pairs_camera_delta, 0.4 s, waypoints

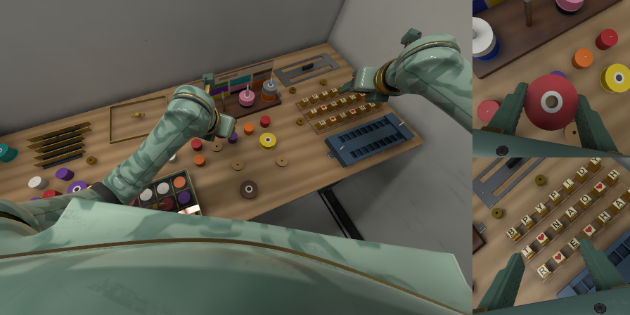R 341 -188 526, 7 -15 99, 99 12 -5, 65. L -41 -89 539, 19 -4 98, 93 33 -17, 53. Base. Camera 569, 0 -43 -90

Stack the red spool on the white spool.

R: position x=+0 y=+0 z=+0 | L: position x=-86 y=-78 z=+11 rotation rx=+0.2 ry=-10.7 rz=-21.3 grip=-5 | base forward=+0 left=+0 turn_left=+0.0
